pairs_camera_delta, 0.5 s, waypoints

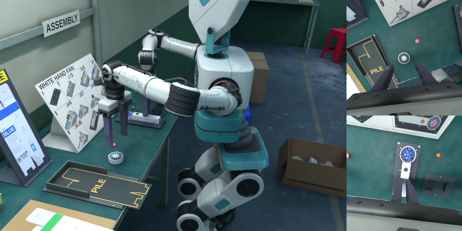R -123 -15 1513, -4 88 47, 27 -44 86, 12. L -206 80 1214, -4 88 47, 49 -39 78, 74. Base. Camera 755, 4 -88 -47

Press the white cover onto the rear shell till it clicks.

R: position x=-1 y=+12 z=+6 rotation rx=+0.1 ry=+0.0 rz=+0.0 | base forward=+0 left=+0 turn_left=+0.0
